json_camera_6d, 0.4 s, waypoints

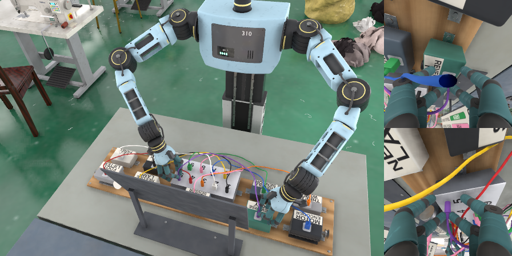R -67 187 1232, 42 80 43, 56 -60 56, 43, tips 18 -29 131, 19 30 131, -19 8 128, -19 -10 129. L 257 300 1077, -37 63 68, -7 71 -70, 44, tips 19 30 131, 19 -30 131, -19 -8 129, -19 9 129. Base. Camera 1085, -7 -71 -70
{"right": {"position": [-0.067, 0.187, 1.232], "rotation": [-0.710, -0.008, 0.705, 0.565, -0.604, 0.562], "gripper": 0.043, "thumb": [0.018, -0.029, 0.131], "index": [0.019, 0.030, 0.131], "middle": [-0.019, 0.008, 0.128], "ring": [-0.019, -0.010, 0.129]}, "left": {"position": [0.257, 0.300, 1.077], "rotation": [0.925, 0.311, 0.219, -0.075, 0.713, -0.697], "gripper": 0.044, "thumb": [0.019, 0.030, 0.131], "index": [0.019, -0.030, 0.131], "middle": [-0.019, -0.008, 0.129], "ring": [-0.019, 0.009, 0.129]}, "base": [0.000, 0.000, 0.000]}

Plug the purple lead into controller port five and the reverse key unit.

{"right": {"position": [-0.068, 0.187, 1.232], "rotation": [-0.715, -0.024, 0.699, 0.564, -0.611, 0.556], "gripper": 0.043, "thumb": [0.018, -0.029, 0.131], "index": [0.019, 0.030, 0.132], "middle": [-0.019, -0.007, 0.121], "ring": [-0.019, 0.006, 0.122]}, "left": {"position": [0.257, 0.299, 1.076], "rotation": [0.931, 0.300, 0.208, -0.077, 0.718, -0.692], "gripper": 0.044, "thumb": [0.019, 0.030, 0.131], "index": [0.019, -0.030, 0.132], "middle": [-0.020, 0.003, 0.124], "ring": [-0.019, -0.003, 0.124]}, "base": [0.000, 0.000, 0.000]}
